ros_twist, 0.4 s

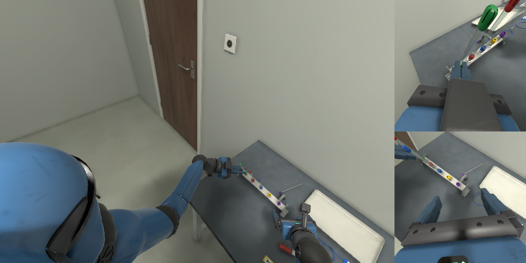R 492 -147 159, 73 12 -67, 34 -92 21, 94. L 644 78 90, 48 -79 -38, -87 -38 -30, 5. Base. Head 28 44. Camera 101 39 855, 63 33 -70, 47 -88 0

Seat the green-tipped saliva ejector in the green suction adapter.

right_twist: {linear: {x: 0.000, y: 0.000, z: 0.000}, angular: {x: 0.00, y: 0.00, z: 0.00}}
right_gripper: {position: 0.094}
left_twist: {linear: {x: 0.008, y: -0.002, z: -0.018}, angular: {x: 0.00, y: 0.00, z: 0.00}}
left_gripper: {position: 0.000}
cmd_vel: {linear: {x: 0.000, y: 0.000}, angular: {z: 0.000}}
head: {pan: 0.00, tilt: 0.00}
